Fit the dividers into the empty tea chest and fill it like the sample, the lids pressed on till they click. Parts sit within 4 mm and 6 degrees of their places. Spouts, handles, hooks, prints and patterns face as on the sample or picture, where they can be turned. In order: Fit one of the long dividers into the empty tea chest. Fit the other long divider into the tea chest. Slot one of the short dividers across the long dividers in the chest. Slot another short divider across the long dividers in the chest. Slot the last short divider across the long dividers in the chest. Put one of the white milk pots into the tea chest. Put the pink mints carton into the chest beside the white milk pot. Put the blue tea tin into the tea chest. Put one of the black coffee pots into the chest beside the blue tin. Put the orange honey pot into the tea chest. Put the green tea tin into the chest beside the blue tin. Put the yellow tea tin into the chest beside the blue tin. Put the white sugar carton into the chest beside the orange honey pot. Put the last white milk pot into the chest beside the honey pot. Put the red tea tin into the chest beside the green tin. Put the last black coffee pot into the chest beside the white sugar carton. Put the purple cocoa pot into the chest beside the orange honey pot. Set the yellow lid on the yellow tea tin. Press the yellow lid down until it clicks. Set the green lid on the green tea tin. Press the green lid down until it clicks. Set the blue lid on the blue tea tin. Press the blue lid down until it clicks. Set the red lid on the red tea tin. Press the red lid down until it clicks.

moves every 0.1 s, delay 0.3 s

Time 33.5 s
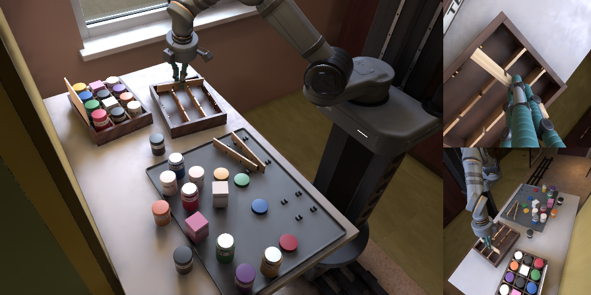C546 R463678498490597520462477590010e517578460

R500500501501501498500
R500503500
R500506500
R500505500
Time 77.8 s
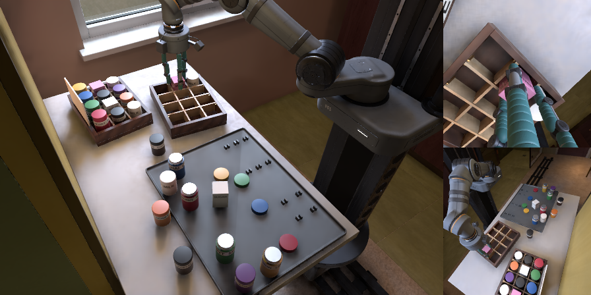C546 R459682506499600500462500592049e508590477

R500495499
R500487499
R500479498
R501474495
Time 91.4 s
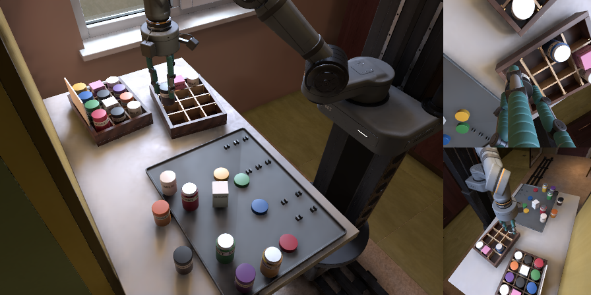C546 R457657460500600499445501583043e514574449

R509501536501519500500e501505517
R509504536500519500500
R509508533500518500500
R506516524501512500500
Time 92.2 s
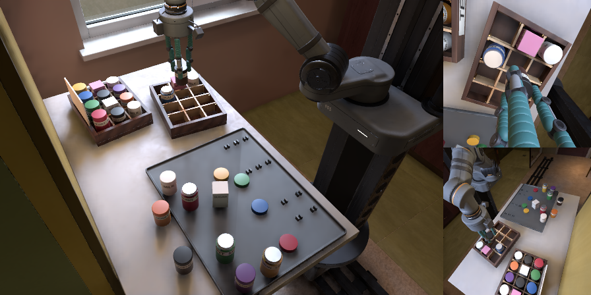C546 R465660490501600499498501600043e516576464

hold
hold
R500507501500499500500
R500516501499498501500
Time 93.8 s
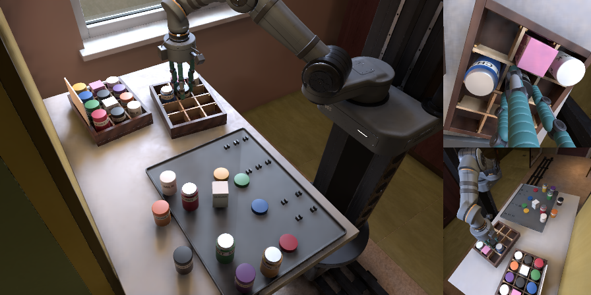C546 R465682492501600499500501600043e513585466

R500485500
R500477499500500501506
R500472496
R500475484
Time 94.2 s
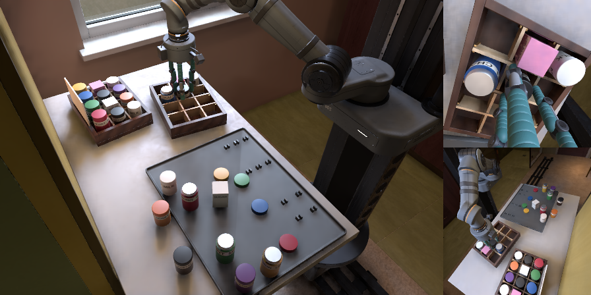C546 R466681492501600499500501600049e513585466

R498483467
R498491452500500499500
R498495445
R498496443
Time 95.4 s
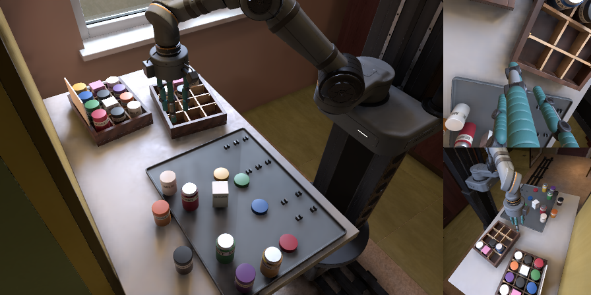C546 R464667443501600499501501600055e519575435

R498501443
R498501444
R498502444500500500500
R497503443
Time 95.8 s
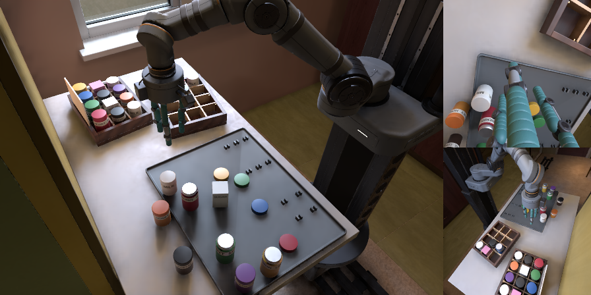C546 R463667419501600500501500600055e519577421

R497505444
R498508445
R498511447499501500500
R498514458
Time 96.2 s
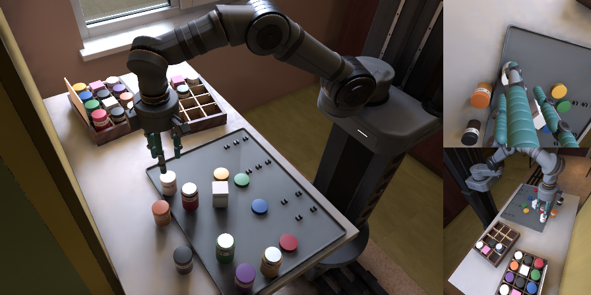C546 R462668395501600501501499600055e517582408

R498517476
R498514490
hold
R499501499
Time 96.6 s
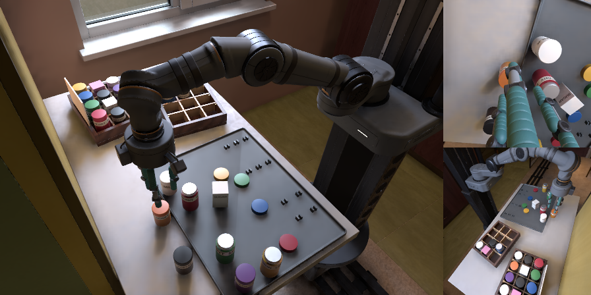C546 R461673373502600501502499600055e514593397

hold
hold
R500505500
R500510500
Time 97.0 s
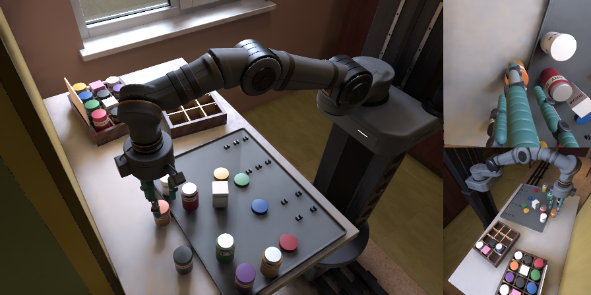C546 R461676371501600500502500600055e513596396

R499516500
R499518501
R500516501
R500511499
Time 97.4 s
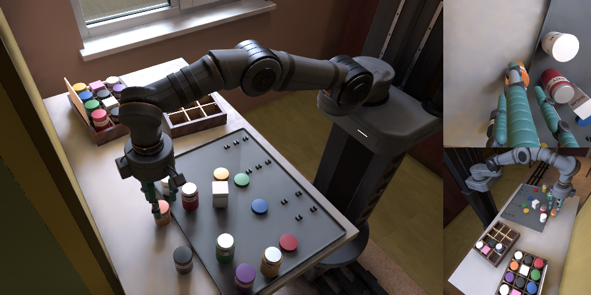C546 R461678370501600500502500600055e513597395

R500506499
hold
hold
R500499501500500500484
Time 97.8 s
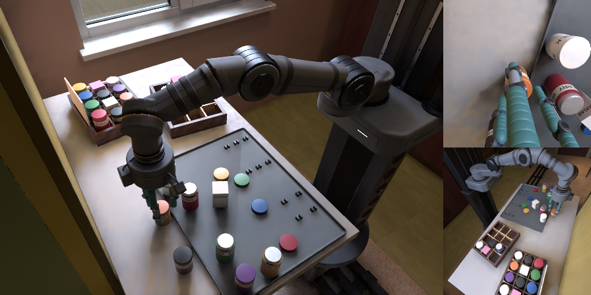C546 R461685371501600500502500600055e512599395

hold
hold
hold
hold
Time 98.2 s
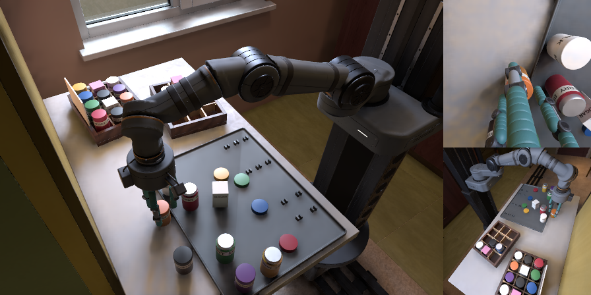C546 R461685371501600500502500600054e512600395

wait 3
R500491500
R500480501
R501466506e505485505
R504456512500501500500
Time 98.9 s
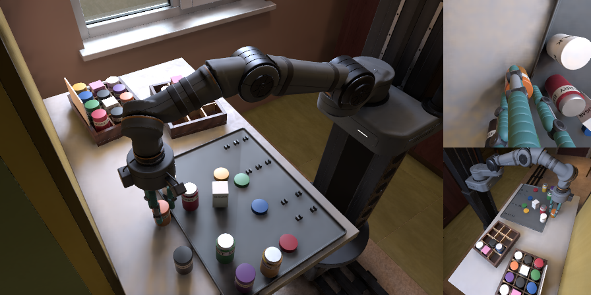C546 R461685371501600500502500600043e512600395

R506457525500503500500
R508464538500504500500
R510474548500505499500
R512482550501506499500
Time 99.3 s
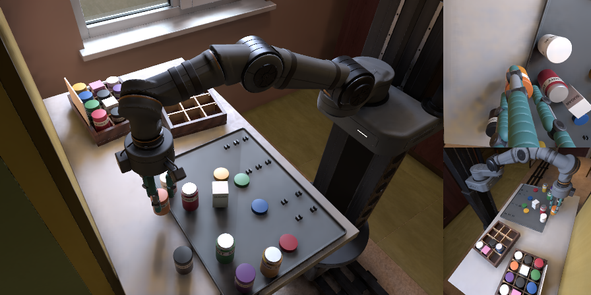C546 R461673373501600500502500600043e514593397

R512490552501506499500
R512494553501506499500
R512496555501506499500
R511498555501506500500
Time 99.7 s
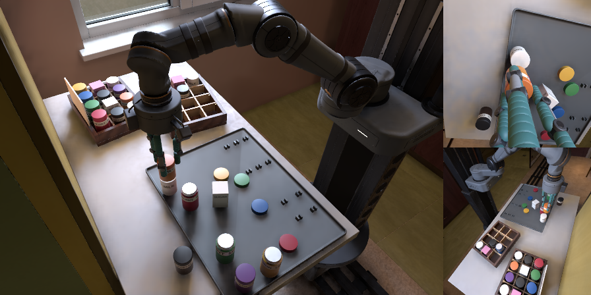C546 R465661391500600499510501600043e521579407

R511500555500506500500
R511500554500506499500
R511499554501506499500
R512500553501506500500
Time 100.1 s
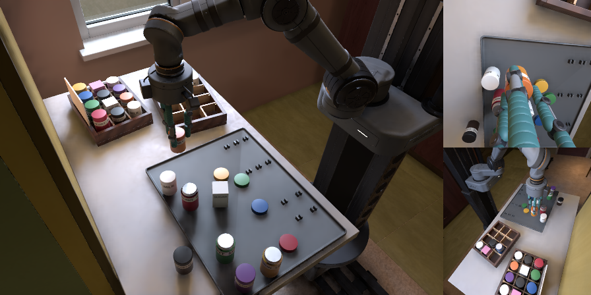C546 R470659414501600500518500598043e527571418

R512501553500506500500
R511501553500505500500
R511503554501505499500
R511504554501506499500e500503525
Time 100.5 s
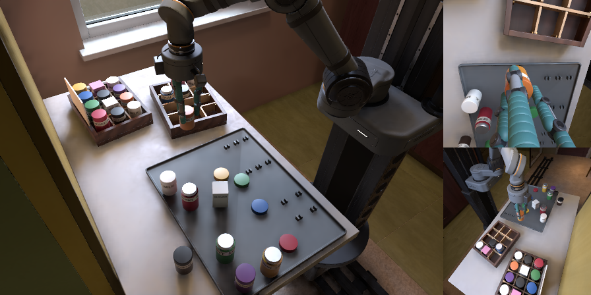C546 R475659437501600499527501596043e530567429

R512505553500506499500
R511507551500506500500
R510512549501505500500
R509516543501505500500
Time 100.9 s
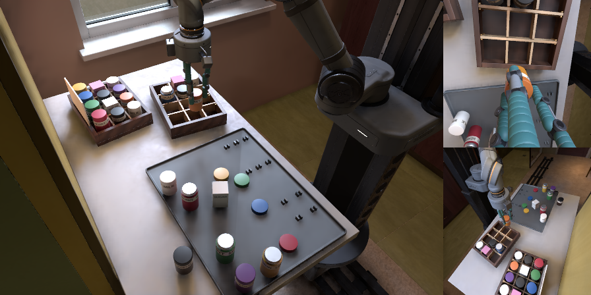C546 R479660460501600499535501594043e531567441

R506517529
R503515515
R501509504
hold
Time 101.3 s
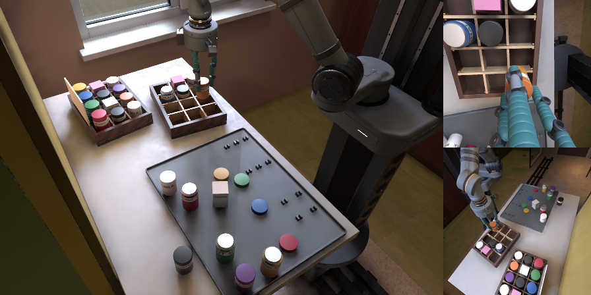C546 R484665481501600499542501591043e530569453

R500499500500501500500
hold
R500500500
R500501499
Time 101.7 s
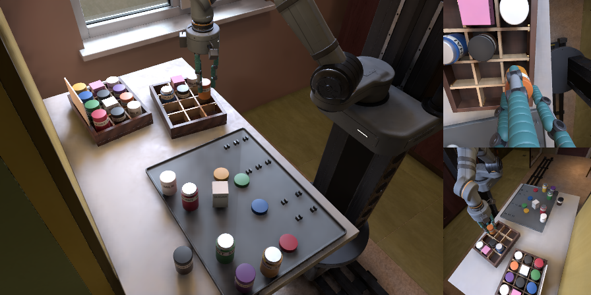C546 R485670485501600499543500590043e529571455

R500507500
R500515500499500500500
R500522500
R500524500
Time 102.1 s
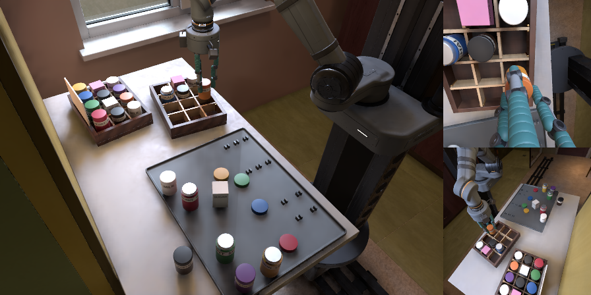C546 R485670485501600499544500590043e529571456

R500519500500500501500
R500513500
R500506501
hold
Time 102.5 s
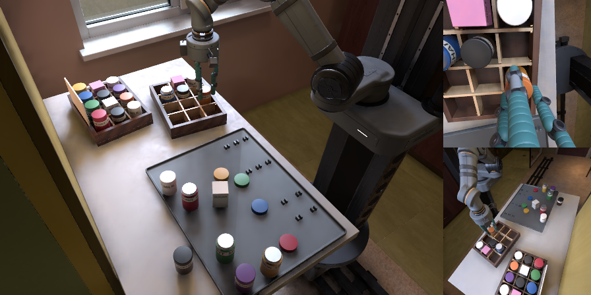C546 R485678485501600498544501590043e526575458

R500501500
hold
R500500500
hold
hold
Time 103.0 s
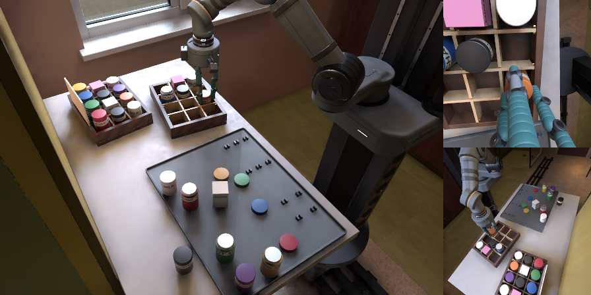C546 R484682485500600498544502590043e526576458

hold
R500500500500500500510
R500500500500500500508
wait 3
R500493500
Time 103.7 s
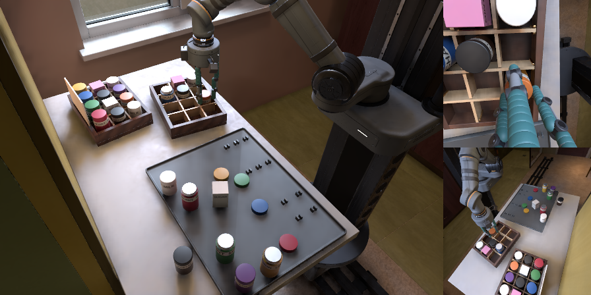C546 R484682485500600498544502590050e526576458

R500484500500500500505
R501477493
R502475484
R504480467
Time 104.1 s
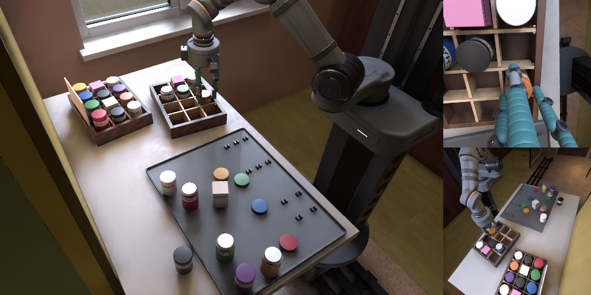C546 R484681485500600498544502590051e526575458

R506487453
R507492446
R507495444
R507497444
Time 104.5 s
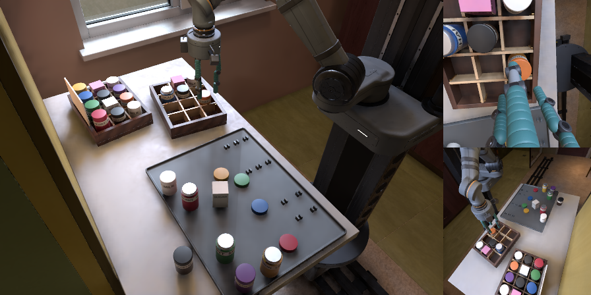C546 R485672480500600498544502590056e530570452

R506499445500499499500
R506499444
R507500444
R507500444
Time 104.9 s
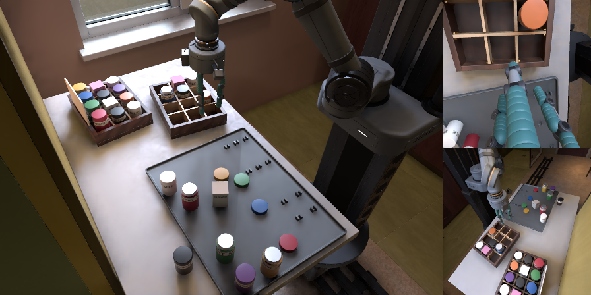C546 R488669457500600499544501590056e536565437

R506500444
R506500444
R507500444
R507500444
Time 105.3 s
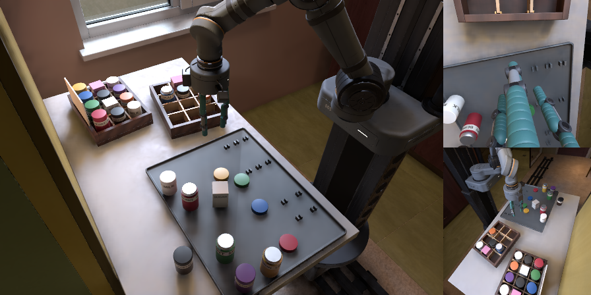C546 R491669433501600499543500590056e541564424

R506500444
R506500444
R507500444
R507501444500499501500e505511470
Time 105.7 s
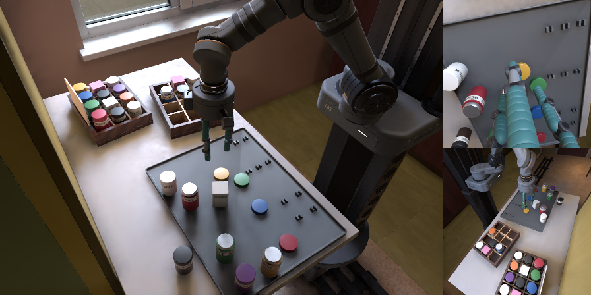C546 R494668406501600500543500590056e544565411

R507501444e505513470
R507501443
R506502445499500500500
R506503446
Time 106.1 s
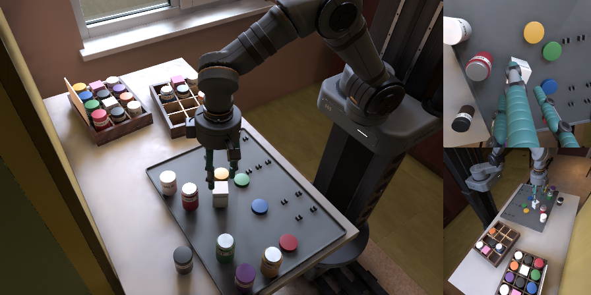C546 R497669383501600500543499590056e546568399

R506504447
R505505457
R503505471
R501503486
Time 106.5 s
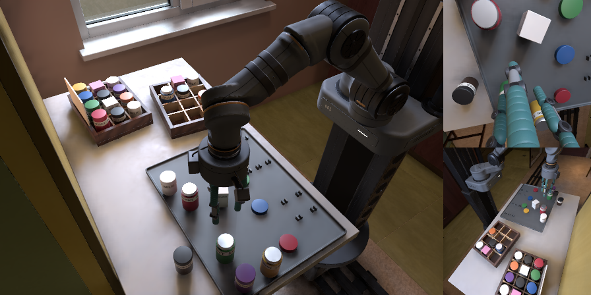C546 R499669361501600501543499590056e546574386

R500501495
hold
hold
R500507501
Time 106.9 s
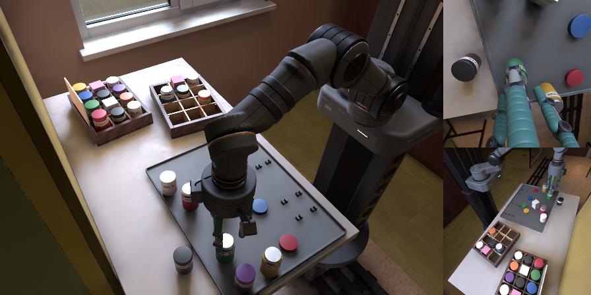C546 R501671345501600501543499590056e546579379

R500514501
R500522501
R499525500
R500522500
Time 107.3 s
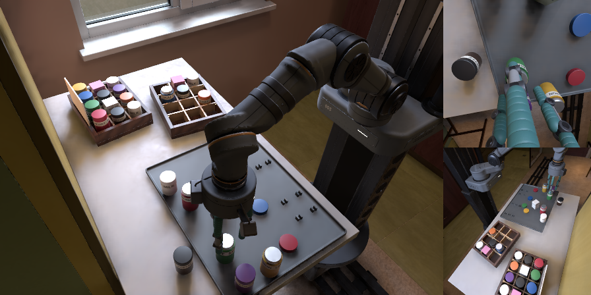C546 R501672345501600500543500590056e546580379

R500515500
hold
R500502500
R500500500
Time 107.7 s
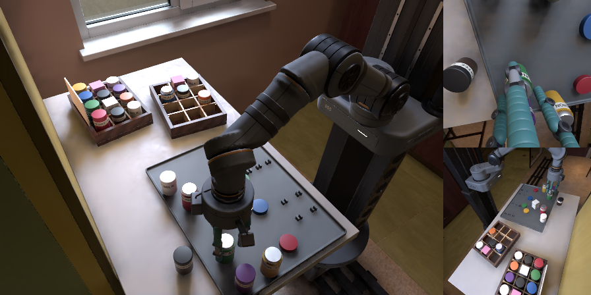C546 R501682345501600500543499590056e544584377

R500500500500500500485
hold
hold
hold
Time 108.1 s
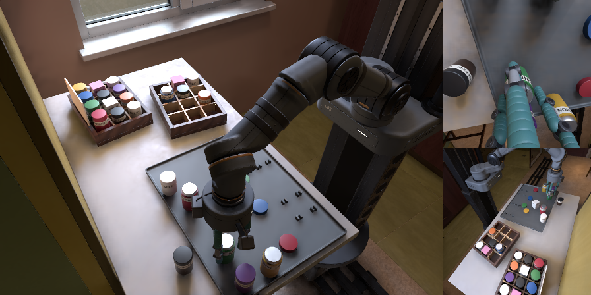C546 R501684345501600500543500590056e544584377

hold
hold
R500490500
R499479501
R497466509500498500500
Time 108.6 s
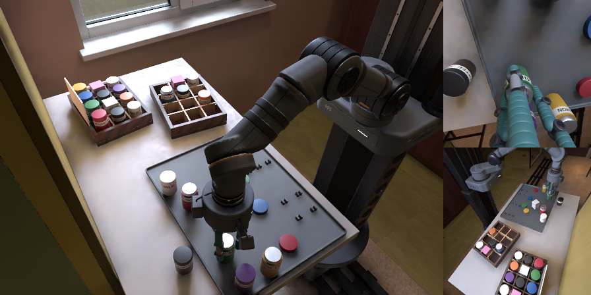C546 R501684345501600500543500590044e544584377

R494459519500496500500
R489461532500494500500
R486470543501493500500
R483479550501492499500
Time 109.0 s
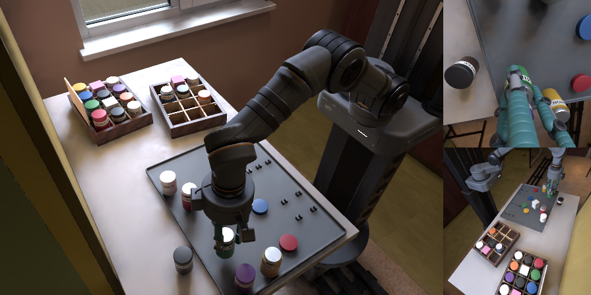C546 R501678345501600500542500591044e545580379

R483485552500491499500
R482489553500491499500
R482491553501490500500e493493526
R482494553501490500500
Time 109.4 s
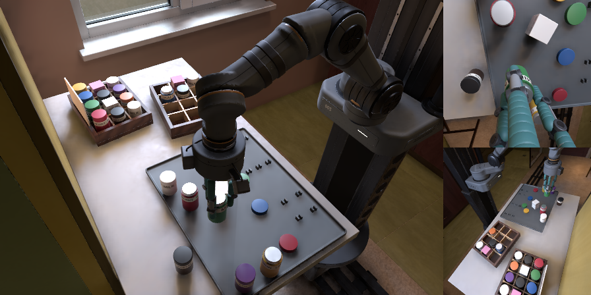C546 R495662363500600500532500595044e545571391

R483496553501491500500
R482497554501491500500
R481498554501490500500
R482499553500490500500
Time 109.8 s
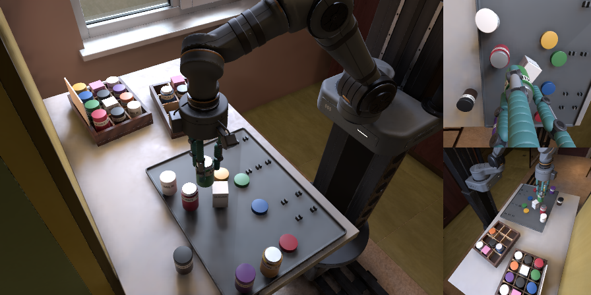C546 R488658385500600499518500598044e541567403

R483500552500491500500
R482500554501491500500
R482500553501491500500
R482500553501491500500
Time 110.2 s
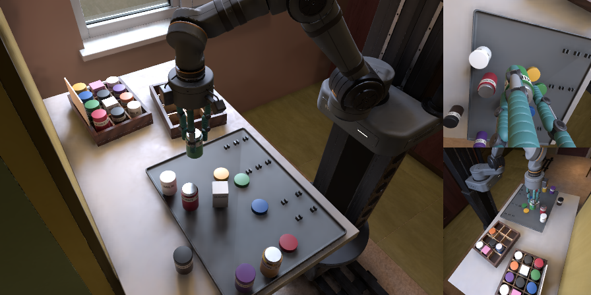C546 R481657405500600500506500600044e536566415

R482501553500491500500
R482501553500490500500
R481501554500490500500
R482502553500491500500
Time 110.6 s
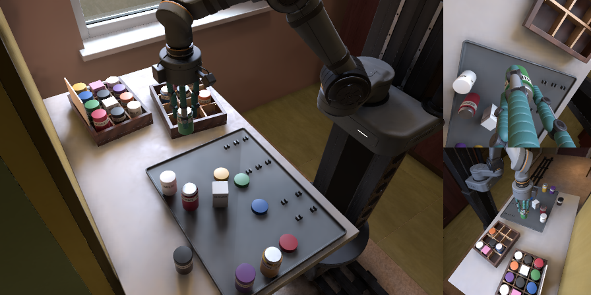C546 R472657431501600500490500600044e529566427

R482503553500491500500
R483505550500491500500e481516532
R485508544500492501500
R490515530501495501500
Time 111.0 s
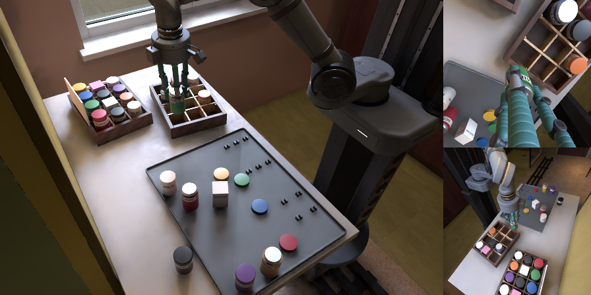C546 R465658451501600499478501597044e520570442

R495521514501497501500
R498523503
R500520500
R500512500
